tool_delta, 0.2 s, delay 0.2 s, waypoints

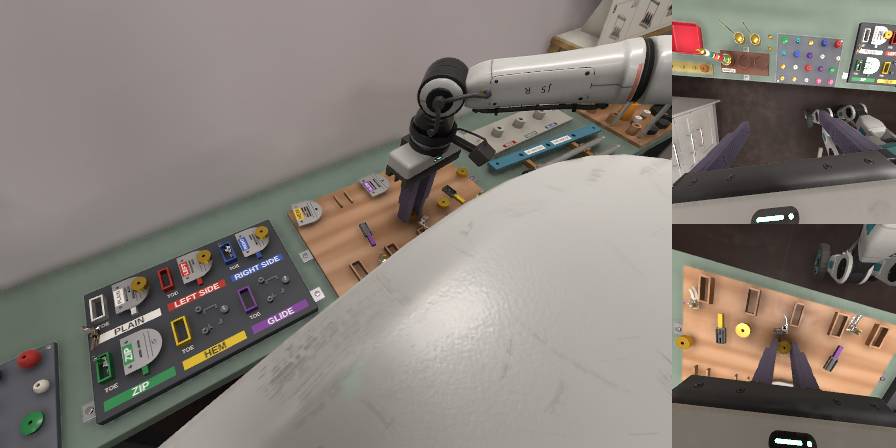R 148 494 417, 0 100 0, -81 0 -59, 23. L -505 205 -144, 0 100 0, 74 0 67, 128. Base. Head -42 52. Camera 509, 0 79 61, 100 0 0

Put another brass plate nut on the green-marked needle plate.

R500500492500499499496 L501500500 B500500500 E501500
